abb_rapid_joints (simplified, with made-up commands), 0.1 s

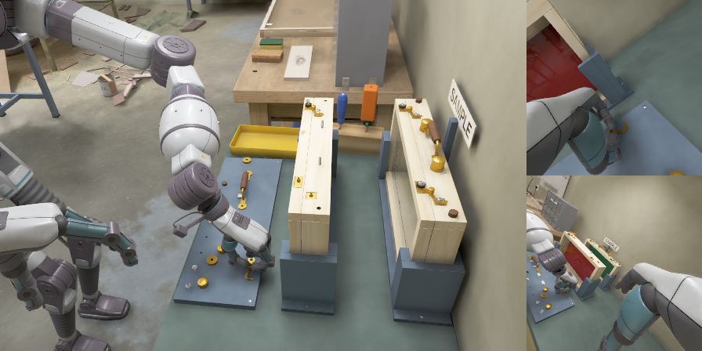R joints 74 99 -54 111 118 -34 -29, 620 -516 347, 25 15 -96, 84 46 29, 119, tips 21 -14 152, 30 130 154, 6 130 155. L joints 92 5 -96 75 33 -67 81, 777 -208 3, 0 0 -100, -100 7 0, 0, tips 25 -44 132, 28 -71 135, 9 -54 86. Torso joints 471. Base. Camera 952 -829 783, -16 77 -62, 99 15 -6
T_ROB_R: MoveAbsJ [73.7,99.0,-53.8,110.7,117.9,-33.7,-29.0], v10, fine, tool0;
T_ROB_R: g_MoveTo 119.0;
T_ROB_R: Set_thumb [21.3,-13.6,151.9];
T_ROB_R: Set_index [29.9,129.6,153.6];
T_ROB_R: Set_middle [5.7,130.3,154.5];
T_ROB_L: MoveAbsJ [92.2,5.2,-96.4,74.9,33.1,-67.3,81.3], v10, fine, tool0;
T_ROB_L: g_MoveTo 0.0;
T_ROB_L: Set_thumb [24.6,-44.3,132.2];
T_ROB_L: Set_index [27.6,-71.2,135.1];
T_ROB_L: Set_middle [8.7,-53.7,86.5];
Set_torso [471.1];
Set_base [0.0,0.0,0.0];

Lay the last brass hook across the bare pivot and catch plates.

T_ROB_R: Set_thumb [21.2,-13.5,151.9];
T_ROB_L: Set_thumb [24.6,-48.4,131.0];
T_ROB_L: Set_index [27.6,-66.2,133.0];
T_ROB_L: Set_middle [8.7,-53.7,82.5];
Set_base [0.1,0.1,0.0];
